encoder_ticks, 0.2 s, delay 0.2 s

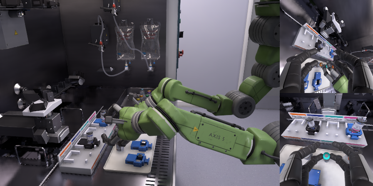R joints -20 -10 42 81 12 -77 123, 633 -32 961, 75 12 -65, 16 -99 0, 30, tips 18 -23 147, 18 23 147, -18 15 146, -18 -15 146. L joints 11 -27 73 66 70 -79 126, 622 129 1062, 72 -55 -42, 2 -59 81, 47, tips 18 31 146, 18 -32 147, -18 -31 147, -18 32 147. Torso joints 737. Base. Camera 421 731 1401, 16 -93 -34, -99 -16 -3
1817,1939,2528,2973,2188,1172,3449,30,18,-23,147,18,23,147,-18,15,146,-18,-15,146,2172,1742,2883,2801,2845,1151,3486,47,18,31,146,18,-32,147,-18,-31,147,-18,32,147,737,0,0,2048

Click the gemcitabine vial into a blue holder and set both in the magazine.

1834,1935,2572,2989,2255,1116,3482,30,18,-23,147,18,23,147,-18,-3,138,-18,3,138,2176,1740,2879,2795,2870,1164,3496,38,18,29,146,18,-29,147,-18,-29,147,-18,28,147,737,0,0,2048
